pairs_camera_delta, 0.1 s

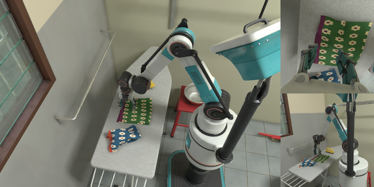R -81 80 1589, 3 64 77, 98 13 -14, 70. Camera 2213, -3 -64 -77

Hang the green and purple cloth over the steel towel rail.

position x=+0 y=+6 z=+6
